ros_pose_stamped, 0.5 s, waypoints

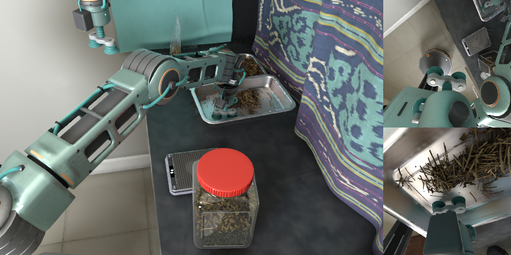R 728 -248 48, 0 1 -100, 57 -82 -1, 0. L 450 -90 377, 0 0 -100, 0 -100 0, 40. Camera 11 -646 777, 59 43 -69, 58 -81 -1
right_pose: {position: {x: 0.7281, y: -0.2483, z: 0.0482}, orientation: {x: -0.955, y: -0.298, z: -0.001, w: 0.006}}
right_gripper: {position: 0.0000}
left_pose: {position: {x: 0.4501, y: -0.0897, z: 0.3772}, orientation: {x: -1.000, y: 0.000, z: 0.000, w: 0.000}}
left_gripper: {position: 0.0400}

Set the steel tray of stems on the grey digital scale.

right_pose: {position: {x: 0.5278, y: -0.2555, z: 0.0583}, orientation: {x: -0.962, y: -0.273, z: 0.000, w: 0.005}}
left_pose: {position: {x: 0.4499, y: -0.0901, z: 0.3771}, orientation: {x: -1.000, y: 0.000, z: 0.000, w: 0.000}}
